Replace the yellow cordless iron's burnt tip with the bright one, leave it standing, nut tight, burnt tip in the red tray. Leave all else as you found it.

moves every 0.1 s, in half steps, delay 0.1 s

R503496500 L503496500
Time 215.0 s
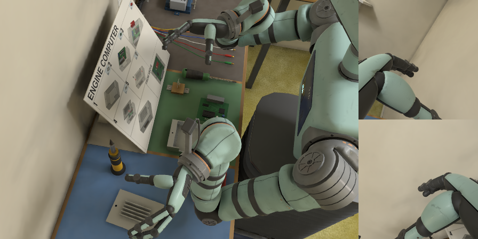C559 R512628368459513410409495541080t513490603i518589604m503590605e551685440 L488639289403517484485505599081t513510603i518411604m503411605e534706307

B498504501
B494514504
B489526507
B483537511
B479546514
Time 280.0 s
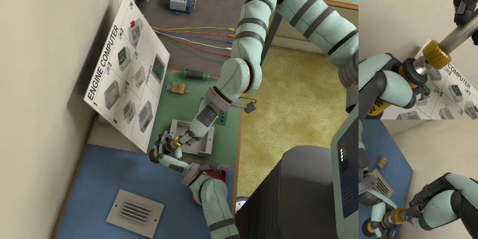C559 R515673341459591511453489412008t513529604i517550606m504550605e569626425 L502694353479487597596515523000t512460601i517465602m503463602e559704249

R509482496t501507498
R508482497i500493498m500498500e503486500
R508484497t501507498m500498499e502482496
R509484496e502488499
R509484496
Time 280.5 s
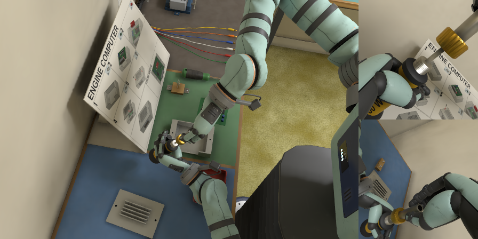C559 R517669340459591511453489412007t513529604i518549606m504549605e569622425 L502694353479487597596515523000t512460601i517465602m503463602e559704249

R506490498
hold
hold
R506490498
R508482497
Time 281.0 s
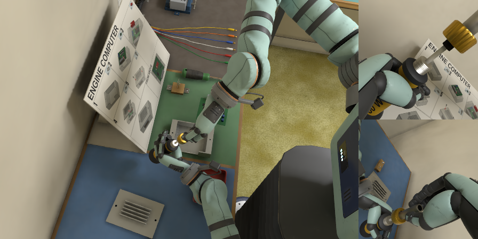C559 R518668340459591511453489412007t513529604i518549606m503549604e570621425 L502694353479487597596515523000t512460601i517465602m503463602e559704249

R509480496
R512476496
R518462494
R521452492
R509450488499508498500
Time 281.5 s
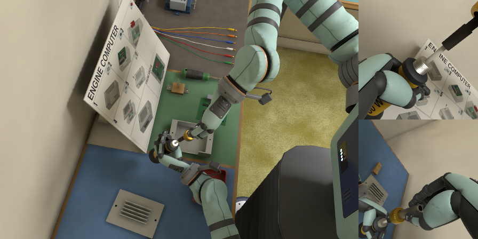C559 R521660339459591511453489412007t513529604i518549606m503549604e571617425 L502694353479487597596515522000t512460601i517465602m503463602e559704249

R489458481495518496500 L502496493
R453490473488536491500 L500492473500496500500
R430524470485554486500 L498488450500490500500
R448564476483558487500 L496486421500484500500
R479594488483556487500 L497482398500480500500
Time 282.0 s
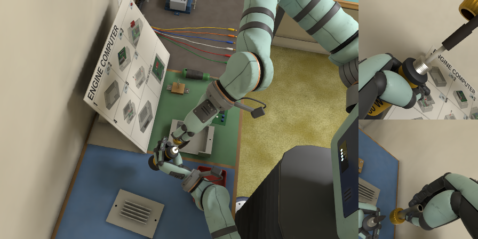C559 R511659334471595513427487433007t513529604i518549606m503549604e564613415 L501693345474487596595515528000t512460601i517465602m503463602e561704244

R496612498483558487500 L498478390501478502500
R501622502482562486500 L500478388501476502500
R501628502482564486500 L498480390500476500500
R500632503482562486500 L495480396500478500500
R500626503483558487500 L495484416501482502500
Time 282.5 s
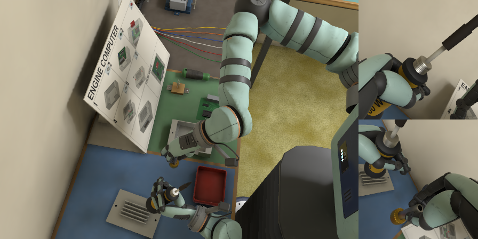C559 R509692333491599508401492487007t513529604i518549606m503549604e553628405 L499688314455488588587515547000t512460601i517465602m503463602e570704224

R501616502484550489500e486576468 L498488440501486502500
R502594503491528494500e494562475 L501490467
R504568502496510498500
R504546502
R504530502
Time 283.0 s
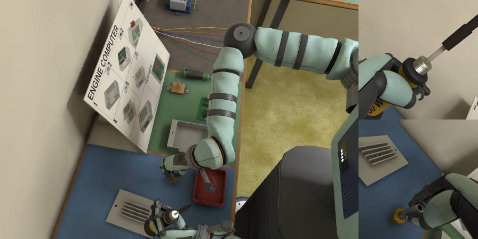C559 R509719333500600500402500517007t513529604i518549606m503549604e550647397 L498686303448487584583515554000t512460601i517465602m503463602e575701216

R503512500
hold
hold
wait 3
R502498503t502507498 L502498503
R501498504
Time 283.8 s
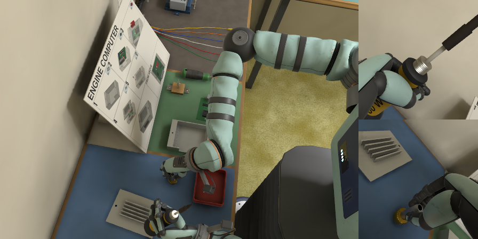C559 R509722333500600500401500517007t513529604i518549606m503549604e550650397 L498686303448487584583515554000t512460601i517465602m503463602e575702216

L501496502
R503496500
hold
Rt501505498i499495498
Rt500502500i500498500m500499500
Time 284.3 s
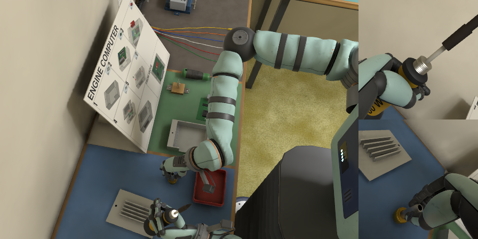C559 R509722333500600500401500517007t513529604i518549606m503549604e550650397 L498686303448487584583515554000t512460601i517465602m503463602e575702216

Rt500499500i500501500m500501500
Rt500499500i500501500m500502500
Rt500498500i500502500m500503500
Rt500498500i500503500m500503500
Rt500495500i500507500m500506501
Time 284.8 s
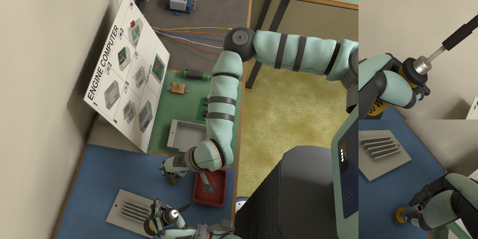C559 R509722333500600500401500517010t513527604i518551606m503550604e550650397 L498686303448487584583515554000t512460601i517465602m503463602e575702216

hold
Rt500496500
Rm500502500
Ri500500499
hold
R501492502
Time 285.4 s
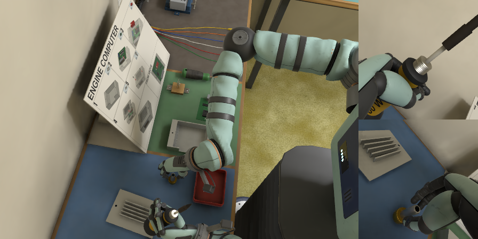C559 R509722333500600500401500517022t513522604i518557605m503557605e550650397 L498686303448487584583515554000t512460601i517465602m503463602e575702216

R503470500501500502500
R504440502501496502500t500501500i500501500 L504496505
R506412505506480505500t500501500i500499500 L503500525500504500500
R509392508512464509500t500500501i500499500e511424534 L505504551500510500500
R510380513516452511500t500499500e520414540 L507508580498516501500
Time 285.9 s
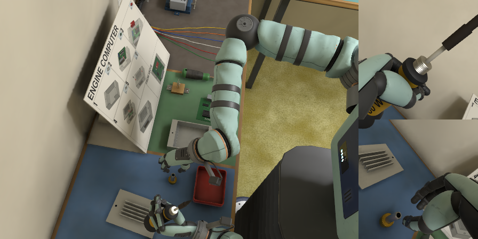C559 R510707334496600503400496506022t513523604i518557605m503557605e550642400 L498687307450486585584515552000t512460601i517465602m503463602e574702218

R512374516517444513500 L508512601498520501500
R515378524517442513500 L508514611499522498500
R519388536518442514500 L510514614499524498500
R525406547517444513500 L509514613499524498500
R528424554516448511500 L509512606497522500500
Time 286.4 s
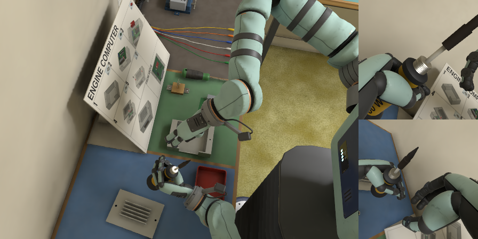C559 R513676341479597513412487454022t513521604i518556605m503557605e561621415 L500691336468486594593515534000t512460601i517465602m503463602e566705235

R530442560514452512500 L506508585498518501500
R532454563513456510500 L505506561500514500500
R532466563512462509500t500501500 L504502532499508498500t515471479i497525481
R531474562510466507500 L503498508
R527480557509470506500
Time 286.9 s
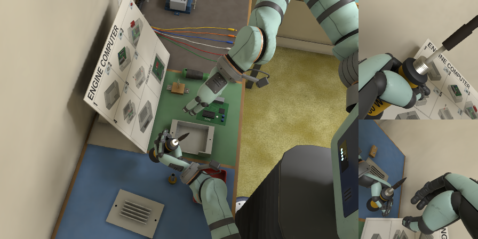C559 R521663358464592512440487421022t513522604i518556605m503557605e584615433 L502694354480487597596515522000t512460601i517465602m503463602e560704249

R523484548508476504500
R511492522505486504500
R503498498
R500498490
R500498490
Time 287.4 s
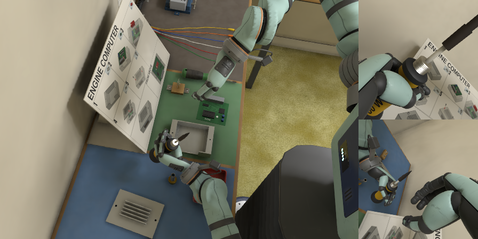C559 R524660366459590511453489412021t513522604i518556605m503557605e597614439 L502694354480487597596515522000t512460601i517465603m503463602e559704249

R501498492
R502498489
R499498476
R495500459
R488504427e429494465
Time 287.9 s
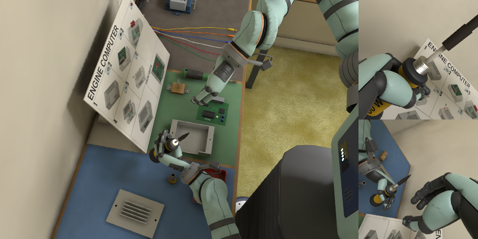C559 R523661362459591511453489412021t513522604i518556605m503557605e594614438 L502694354480487597596515522000t512460601i517465603m503463602e559704249

R483508400
R480518405
R479530428
R479540465
R482544496
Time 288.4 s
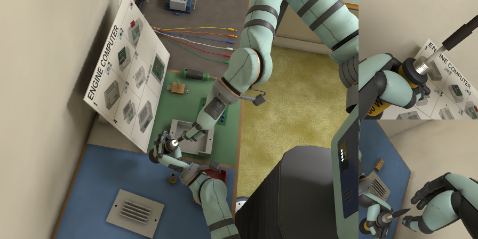C559 R517667340459591512453490412021t513522604i518556605m503557605e572616425 L501694353479487597596515522000t512460601i517465603m503463602e559704249

R485540506
R488530504
R494514499500500500500
hold
R502498499
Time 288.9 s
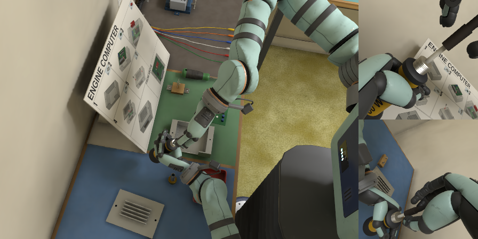C559 R514675341459591511453490412021t513522604i518556605m503557605e568623424 L502694354480487597596515522000t512460601i517465603m503463602e560704249

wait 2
Li497526479
R503496498
L502496496
hold
R503498498
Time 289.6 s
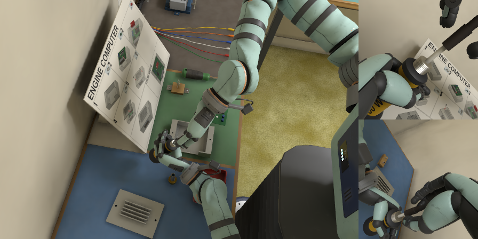C559 R514675341459591511453490412021t513522604i518556605m503557605e568623424 L502694353480487597596515522000t512460601i517465602m503463602e559704249

hold
hold
R502496499499500498500
R503496500497498500500t500502500i500499500m500498500
Rt500505500i500496500m500496500
R502496499m500496500
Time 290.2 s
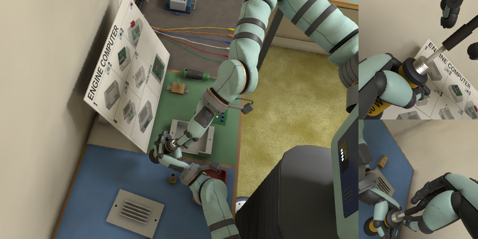C559 R514675341460591510453489412021t513523604i518556605m503557605e569623424 L502694353480487597596515522000t512460601i517465602m503463602e560704249

Rt500504500i500496500m500495500
Rt500504500i500496500m500495500
Rt500504500i500496500m500495500
Rt500504500i500496500m500496500
Rt500501500i500499500m500499500
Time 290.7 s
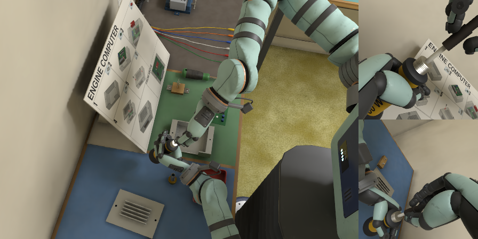C559 R514675341459591510454489412008t513529604i518550605m503549605e569623425 L502694353480487597596515522000t512460601i517465602m503463602e560704249

Rt500505498i499497499m500498499
Rt500504498m500499499
R503496498t500504499m500499500
R509484498
R515468496t500502500
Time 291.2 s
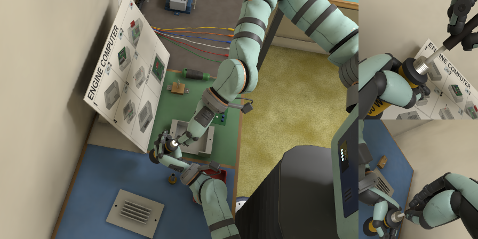C559 R514675341459591510454489412003t513532604i517549605m503547605e569623425 L502694353480487597596515522000t512460601i517465602m503463602e560704249

R520458493 L502496499
R520458493
R514472495
hold
hold
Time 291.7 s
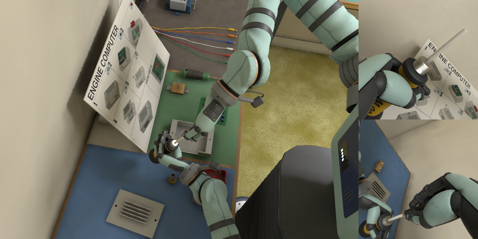C559 R518667340459591510454488412004t513531604i517548605m503547605e571617425 L502694353480487597596515522000t512460601i517465602m503463602e559704249

hold
R519512489493506488500t500504499m500499499 L502492469500494500500
R538530474485512476500 L500486433500486500500
R553552464475518466500 L499482404501480502500
R561574458467522455500 L496478386501478502500
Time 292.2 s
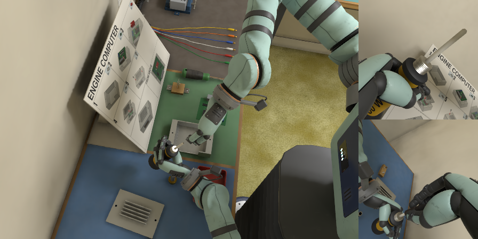C559 R522670338468595506449488415003t513532604i517548605m503547605e570619424 L501693346475487596595515527000t512460601i517465602m503463602e562705244

R554594462465524449500i500497499e480574497 L497480398500480500500
R544608472464524447500e489590498 L498484424501484502500
R531614482465524449500 L497490460
R523614491468524454500 L500494490
R515596494473520463500 L503496500500498500500
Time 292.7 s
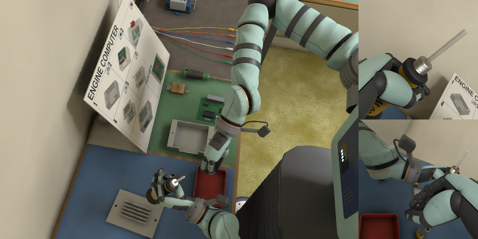C559 R536698328513596476426493433003t513532604i517548605m503547605e566640424 L499689323460487591590515541000t512460601i517465602m503463602e569705228

R512568496480514473500 L503496500
R508534497489506486500
R503508498498502497500
R502498499
hold
